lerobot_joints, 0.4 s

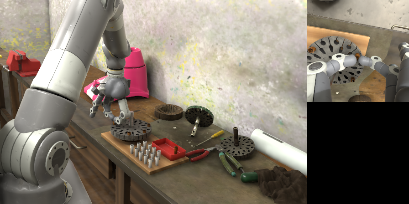R joints -41 36 19 92 -29 62 -62, 403 490 69, -1 2 -100, -31 95 3, 4, tips 0 -16 159, 30 100 175, 0 12 161, -30 95 176. Torso joints 630. Camera -4 -672 611, 41 84 -35, 91 -42 5
{"j1.pos": -40.8, "j2.pos": 36.3, "j3.pos": 18.7, "j4.pos": 91.6, "j5.pos": -28.9, "j6.pos": 62.5, "j7.pos": -61.7, "grip.pos": 3, "thumb_x.pos": 0.0, "thumb_y.pos": -15.6, "thumb_z.pos": 159.2, "index_x.pos": 30.3, "index_y.pos": 100.0, "index_z.pos": 174.6, "middle_x.pos": 0.0, "middle_y.pos": 11.6, "middle_z.pos": 160.8, "ring_x.pos": -30.3, "ring_y.pos": 94.8, "ring_z.pos": 176.3, "t1.pos": 630.1}

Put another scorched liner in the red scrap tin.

{"j1.pos": -40.8, "j2.pos": 32.4, "j3.pos": 18.3, "j4.pos": 89.4, "j5.pos": -30.4, "j6.pos": 70.6, "j7.pos": -63.5, "grip.pos": 0, "thumb_x.pos": 0.0, "thumb_y.pos": -11.1, "thumb_z.pos": 156.8, "index_x.pos": 30.3, "index_y.pos": 101.0, "index_z.pos": 173.6, "middle_x.pos": 0.0, "middle_y.pos": 2.8, "middle_z.pos": 155.0, "ring_x.pos": -30.3, "ring_y.pos": 95.8, "ring_z.pos": 175.3, "t1.pos": 630.3}
